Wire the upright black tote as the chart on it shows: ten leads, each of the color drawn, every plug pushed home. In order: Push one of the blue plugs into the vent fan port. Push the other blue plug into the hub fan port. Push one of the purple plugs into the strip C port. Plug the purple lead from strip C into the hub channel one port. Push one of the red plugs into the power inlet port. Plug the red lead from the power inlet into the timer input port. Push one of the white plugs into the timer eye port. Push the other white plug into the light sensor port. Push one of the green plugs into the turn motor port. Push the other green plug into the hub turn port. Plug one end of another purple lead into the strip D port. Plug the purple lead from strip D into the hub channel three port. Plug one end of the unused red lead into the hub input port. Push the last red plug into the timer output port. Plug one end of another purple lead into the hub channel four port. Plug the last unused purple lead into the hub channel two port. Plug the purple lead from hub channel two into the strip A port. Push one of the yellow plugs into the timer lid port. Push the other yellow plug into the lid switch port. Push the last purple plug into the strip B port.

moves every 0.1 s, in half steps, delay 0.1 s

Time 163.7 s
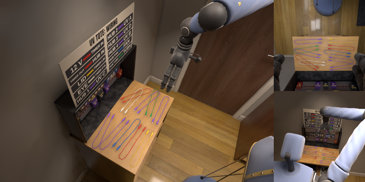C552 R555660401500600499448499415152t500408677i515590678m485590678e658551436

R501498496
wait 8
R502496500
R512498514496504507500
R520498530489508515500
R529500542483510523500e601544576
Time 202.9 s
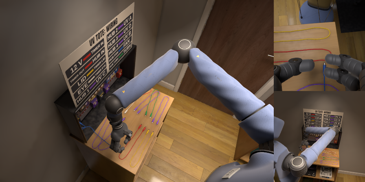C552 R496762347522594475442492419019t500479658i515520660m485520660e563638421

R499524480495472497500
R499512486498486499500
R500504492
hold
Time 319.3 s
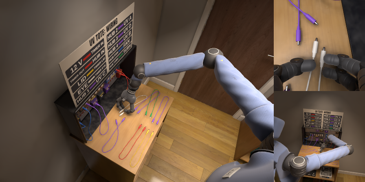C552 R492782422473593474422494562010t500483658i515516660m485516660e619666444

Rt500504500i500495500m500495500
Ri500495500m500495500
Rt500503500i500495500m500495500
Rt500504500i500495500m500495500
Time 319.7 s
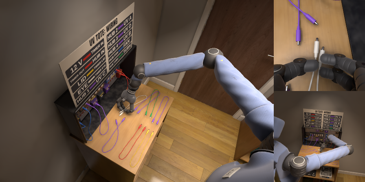C552 R492782422473593474422494562000t500487659i515510660m485510660e619666444

Rt500504500i500495500m500495500
Rt500499500i500495500m500495500
R499500496t500500499i500499500m500499500
Rt500505497i500498498m500497498
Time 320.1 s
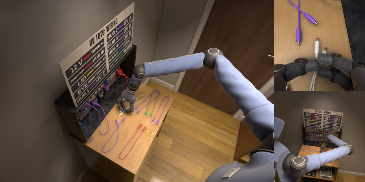C552 R492782422473593474422494562000t500488659i515504660m485506660e619666444

Rt500510495i500495497m500495497
Rt500512493i500493496m500493496
hold
Rt500509494i500496497m500493497
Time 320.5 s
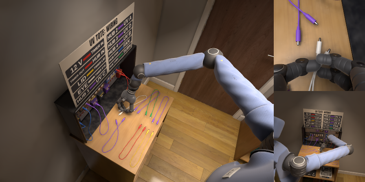C552 R492782422473593474422494562000t500491659i515502659m485505659e618667444

Rt500505496i500498499m500496499
R500498498
hold
hold
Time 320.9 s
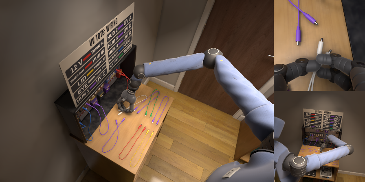C552 R492782422473593474422494562000t500491659i515503659m485505659e619667444

Rt500506496m500496499
hold
Rt500507496
Rt500507495i500497498m500495498
R500494498t500509494i500495497m500494497
R500488498t500510494m500493497
R501476498
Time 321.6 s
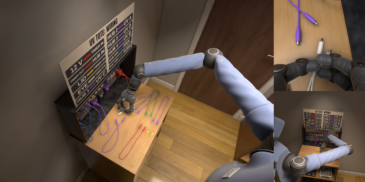C552 R492782422473593474422494562000t500491659i515502659m485505659e618666444

R501466496t500509494m500494497
R499458496t500506496i500498499m500496499
R500452498t500505496
R500460498
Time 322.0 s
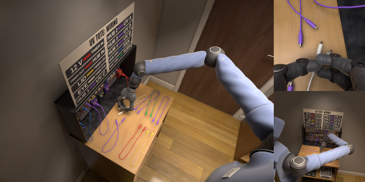C552 R492775422472593474422494562000t500491659i515503659m485505659e620664445

R501478498
hold
hold
hold
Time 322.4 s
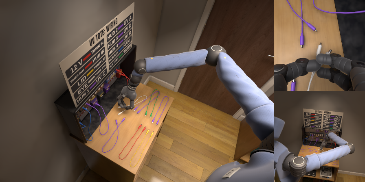C552 R492771422473593474422494562000t500491659i515503659m485505659e620662445

R499474496502500501500e502486501
R500448498506504500500e507468502
R502422501517510502500e514454505
R506410507530516505500
R509410527543524508500t500507495i500497498m500495498
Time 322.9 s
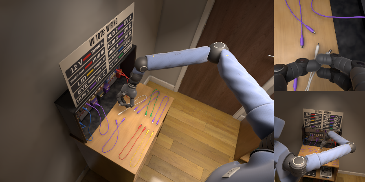C552 R492762423471594480424490564000t500491659i515503659m485505659e623655446

R512418547549528508500t500508495i500496498
R515430560552530510500t500509494i500495497m500494497e504450499
R514438565554530511500i500494497m500493497e495456497
R512442571555530513500t500511493m500492496e484464496
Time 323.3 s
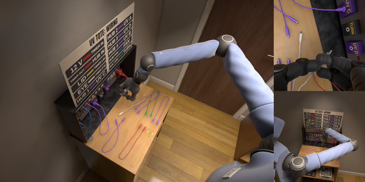C552 R495745433464592518439462569000t500491659i515502659m485505659e627644446

R504446575553530516500
R487472581551526514500
R468494588544522512500i500494496e436512491
R455518585529516507500e448522490
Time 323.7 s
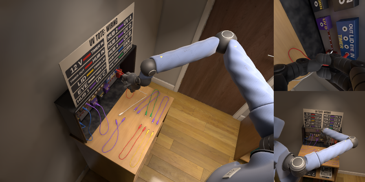C552 R495734451463573557458432560000t500492659i515502659m485505659e622639445

R450528574515508502500e463530493
R461526557e478524495
R474518535
R488506517
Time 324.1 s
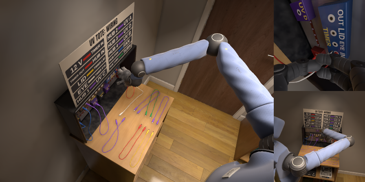C552 R486739468466565568464424554000t500492660i515502659m485505659e612642444

hold
Rm500491496
R499498496500500502500
hold
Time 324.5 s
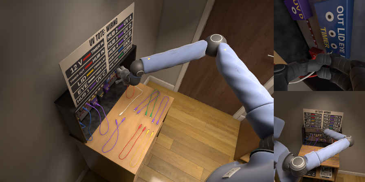C552 R484740470465564569465423554000t500492660i515502659m485505659e612643444

hold
R501498498
R500500500501498498500
R497504503503496495500
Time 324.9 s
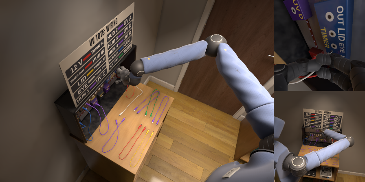C552 R484741470465564569465423554000t500492660i515502659m485505660e612644444

R495504503
R494500501501498498500
R494496501
R492496500
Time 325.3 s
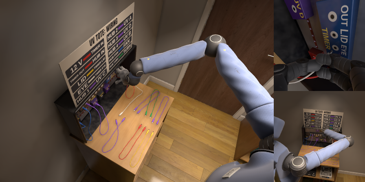C552 R483742472465564569462423552000t500492660i515502659m485505660e611644443

R492496500
R492496500
R492496500
R494498500
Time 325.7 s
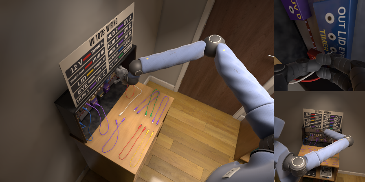C552 R482742473465564569462423552000t500492660i515502659m485505660e610644443

R494498500
R492496500t500509494i500495498m500493497
R499496496t500507495i500497499m500495498
R501496496t500504497i500499500m500498499
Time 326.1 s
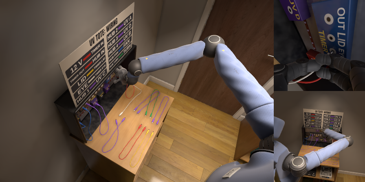C552 R481742473465564569462423552000t500491660i515501659m485504660e609644443

hold
hold
hold
hold
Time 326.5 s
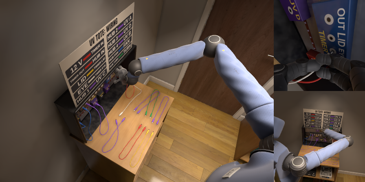C552 R481742473465564569462423552000t500491660i515502659m485504660e610644443

hold
hold
R498496499500502500500
R493494498
R490492494
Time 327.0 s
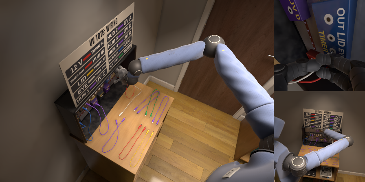C552 R481742473465564569462423552000t500491660i515502659m485504660e609645443

R492492492
R493490489500500502500
R493488487500498510500
R492486485502498518500
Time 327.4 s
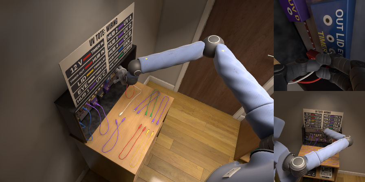C552 R481741472465564569463423552000t500490660i515502660m485504659e609645443

R492486485503496522500
R491486488502496524500t500507496m500498500
R491488490502494526500e552504510
R492488492502494526500e549500508
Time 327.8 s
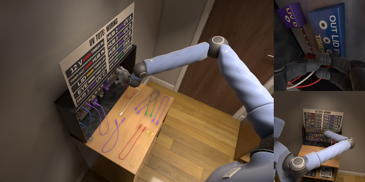C552 R480740470456557569474418551000t500489660i515502660m485503658e617647445

R490486492500494527500t500509495i500497498m500497499e548502509
R490486494500494525500e545504505
R488490501500496516500t500510494e523500502
R484492508e502498501
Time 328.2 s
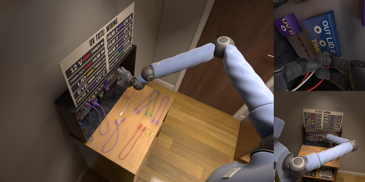C552 R479738468444548568487414550000t500489661i515501659m485503658e626648446

R480494509t500511494i500497498m500496499
R480494509
Rt500512493i500496497m500495499
hold
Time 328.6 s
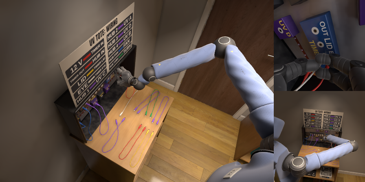C552 R478738469443547567489414550000t500489660i515501659m485503657e626648446

hold
R489494505t500511493i500498498m500496499
R492494502t500502496i500507500m500505501
R494494501t500493498i500514501m500514503
R498494499t500489499i500518501m500515503
R505494495t500489500m500518505
